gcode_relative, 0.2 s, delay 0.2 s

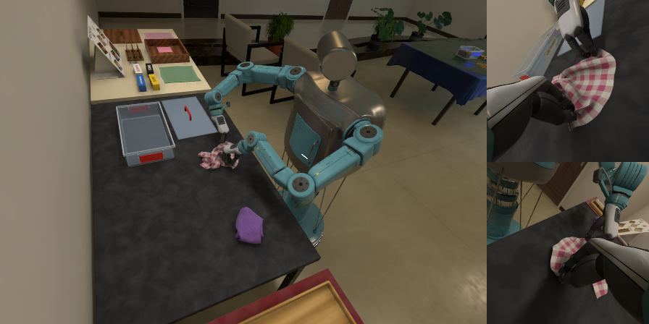R 451 -247 23, 0 -1 -100, -6 100 -1, 0, tips 15 40 125, 22 50 125, 3 45 124. L 470 -82 23, 0 0 -100, -72 70 0, 0, tips 13 -40 125, 22 -50 125, 2 -46 125. Base. Camera 837 677 850, -36 -62 -69, -91 39 12

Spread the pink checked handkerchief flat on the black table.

T1 G91 G1 X12.4 Y5.2 Z24.9 A0.3 B-0.6 C-4.0 S0.0
T2 G91 G1 X12.1 Y9.2 Z23.9 A-0.3 B-0.3 C1.8 S0.0
